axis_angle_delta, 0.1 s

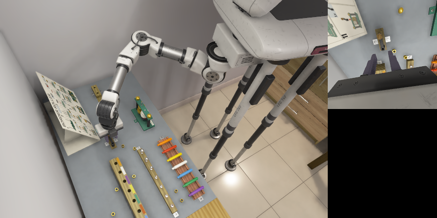R 757 107 86, 0 1 -100, -97 -26 -1, 33. Base. Camera 761 652 1056, -25 -54 -81, -95 29 10

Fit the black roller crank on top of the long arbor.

position: 0.0 0.0 -0.5
base: 0.0 0.0 0.0
